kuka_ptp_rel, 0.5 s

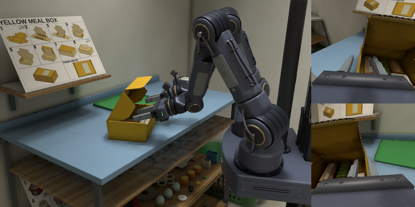R joints -58 47 -61 137 -1 -53 24, 511 -171 930, 95 0 -31, -1 -100 -4, 26. L joints -36 41 -1 127 -132 66 152, 507 37 930, 95 5 -31, 6 -100 4, 56. Torso joints 440. Base. Camera 216 1127 1346, 19 -93 -31, -98 -20 1

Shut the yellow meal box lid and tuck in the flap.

R: PTP_REL {A1 0.74, A2 -7.48, A3 -5.52, A4 5.88, A5 -7.93, A6 -2.83, A7 -1.99}
L: PTP_REL {A1 0.49, A2 -6.63, A3 0.18, A4 8.54, A5 -0.98, A6 1.33, A7 1.47}
SET_torso({t1 -1.4})
